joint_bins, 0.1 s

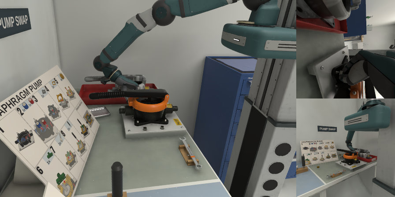R joints 15 97 39 96 129, 489 -102 69, -26 56 -79, -92 -39 3, 2, tips 15 35 124, 16 59 125, 7 44 67. Torso joints 863. Base. Camera 455 801 478, -3 -92 -39, -100 2 4

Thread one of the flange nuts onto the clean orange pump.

128 128 129 128 128 0 128 128 128 128 128 128 128 128 128 128 128 128 128
